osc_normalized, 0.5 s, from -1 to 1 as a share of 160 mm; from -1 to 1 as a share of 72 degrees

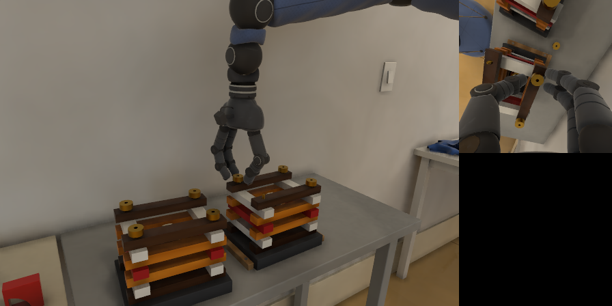R 709 -170 179, 0 1 -100, 100 -1 0, 33, tips 0 -28 176, 15 28 178, -15 27 178. Base. Camera 261 379 456, 63 -72 -31, -75 -66 2

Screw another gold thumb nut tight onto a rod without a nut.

[0.003, -0.013, 0.012, 0.000, -0.005, 0.598, 0.56, 0.000, -0.001, 0.007, 0.000, 0.000, 0.000, 0.000, 0.000, 0.000, 0.000, 0.000, 0.000]
